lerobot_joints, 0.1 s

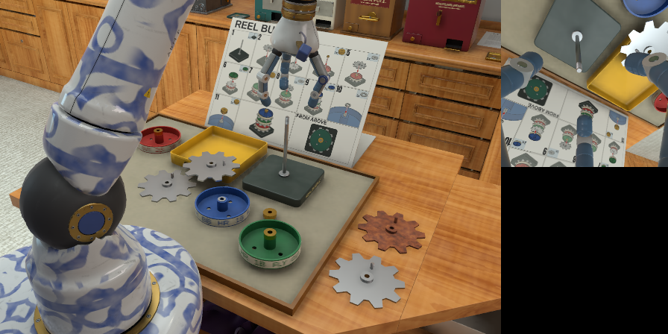R joints 17 27 25 85 -7 71 -93, 550 24 224, -1 7 -100, -19 98 7, 84, tips 0 -51 147, 43 25 147, -43 25 147. Torso joints 564. Base. Camera -165 -411 572, 69 50 -53, 59 -80 1
{"j1.pos": 17.0, "j2.pos": 27.0, "j3.pos": 24.8, "j4.pos": 85.0, "j5.pos": -7.2, "j6.pos": 70.5, "j7.pos": -93.2, "grip.pos": 59, "thumb_x.pos": 0.0, "thumb_y.pos": -50.6, "thumb_z.pos": 147.2, "index_x.pos": 42.7, "index_y.pos": 24.8, "index_z.pos": 147.1, "middle_x.pos": -43.0, "middle_y.pos": 24.8, "middle_z.pos": 147.0, "t1.pos": 563.9, "forward.pos": 0.0, "left.pos": 0.0, "turn_left.pos": 0.0}

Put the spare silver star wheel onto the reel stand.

{"j1.pos": 16.6, "j2.pos": 26.3, "j3.pos": 24.5, "j4.pos": 86.8, "j5.pos": -6.9, "j6.pos": 69.2, "j7.pos": -91.0, "grip.pos": 62, "thumb_x.pos": 0.0, "thumb_y.pos": -52.7, "thumb_z.pos": 146.2, "index_x.pos": 44.6, "index_y.pos": 25.8, "index_z.pos": 147.0, "middle_x.pos": -44.9, "middle_y.pos": 25.8, "middle_z.pos": 146.9, "t1.pos": 563.9, "forward.pos": 0.0, "left.pos": 0.0, "turn_left.pos": 0.0}
